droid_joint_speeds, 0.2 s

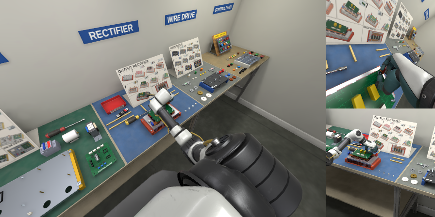R joints 16 19 87 -14 -76 52, 504 -445 82, 5 -7 -100, 61 -79 9, 6, tips 17 32 106, 18 63 108, 6 43 74, -10 41 66, -21 39 59. Torso joints 447. Base. Head -39 48. Camera 52 -55 698, 52 -42 -75, -63 -77 0

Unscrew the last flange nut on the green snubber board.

[0.00, 0.00, 0.00, 0.00, 0.00, 0.00, 1.00, 0.000, 0.013, 0.000, 0.000, -0.015, -0.002, 0.000, 0.000, 0.000, 0.000, 0.000, 0.000, 0.000, 0.000, 0.000, 0.000, 0.000, 0.000, 0.00, 0.00, 0.00]
